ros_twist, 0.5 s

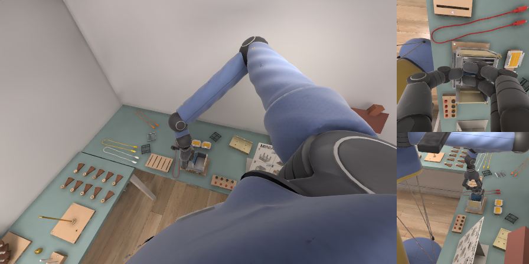R 508 -181 112, 5 -4 -100, 70 -71 7, 0, tips 0 -11 158, 15 9 159, -15 9 159. Base. Camera 122 -43 937, 53 -29 -79, -49 -87 0

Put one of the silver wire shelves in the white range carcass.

twist: {linear: {x: 0.000, y: 0.000, z: -0.016}, angular: {x: 0.00, y: 0.00, z: 0.00}}
gripper: {position: 0.000}
thumb: {thumb_x: 0.000, thumb_y: 0.000, thumb_z: 0.000}
index: {index_x: 0.000, index_y: 0.000, index_z: 0.000}
middle: {middle_x: 0.000, middle_y: 0.000, middle_z: 0.000}
cmd_vel: {linear: {x: 0.000, y: 0.000}, angular: {z: 0.000}}
